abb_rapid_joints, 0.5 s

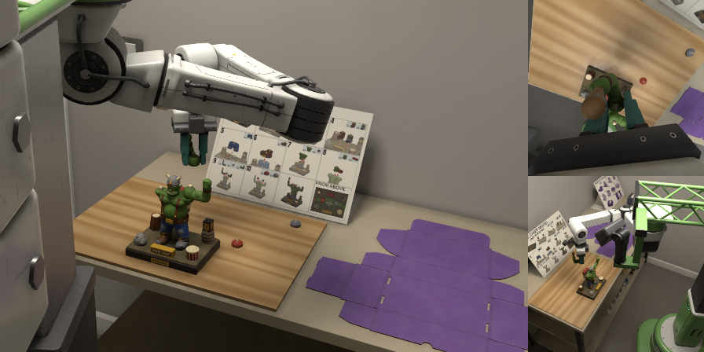R joints 81 75 -94 116 -105 93 22, 677 -133 1061, 0 -1 -100, 24 -97 1, 29. Torso joints 573. Base. Camera -626 -253 1651, 90 -3 -43, 0 -100 7
MoveAbsJ [80.5,75.3,-93.7,116.4,-105.4,93.4,22.0], vmax, fine, tool0;
g_MoveTo 29.1;
Set_torso [572.9];
Set_base [0.0,0.0,0.0];

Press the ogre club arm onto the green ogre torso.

MoveAbsJ [78.5,79.0,-92.8,124.1,-101.2,93.7,2.3], vmax, fine, tool0;
g_MoveTo 25.3;
Set_torso [571.6];
Set_base [0.1,-0.2,0.0];
